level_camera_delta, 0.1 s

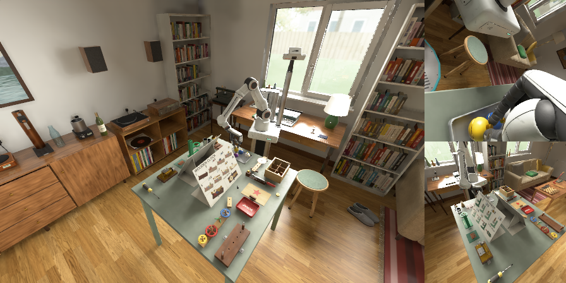R 222 999 1400, 3 92 -39, 100 -4 -3, 0, tips 21 52 177, 23 82 178, 9 62 102, -14 57 90, -30 56 82. Base. Camera 1064, -1 56 83, 100 1 0

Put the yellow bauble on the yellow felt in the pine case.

R500500500t501504499i500497499m500500497r500500497l501501498 B500500500
